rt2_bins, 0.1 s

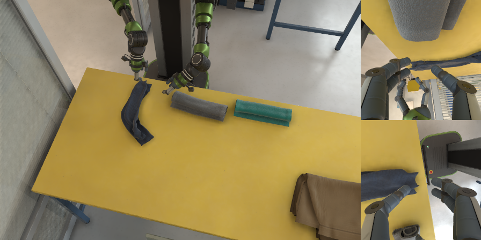R 350 -46 871, -17 2 -99, -98 9 17, 40, tips 0 -29 146, 12 28 147, -12 28 147. L 410 107 878, -2 -62 -78, 97 -20 14, 39, tips 0 29 146, 12 -27 147, -12 -27 147. Base. Camera 1323 444 2328, -45 -14 -88, -24 97 -3

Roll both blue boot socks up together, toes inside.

0 129 130 126 128 129 127 123 128 127 128 128 129 128 128 129 128 128 128 128 128 128 128 96 128 135 128 128 121 128 128 121 128 128 128 128
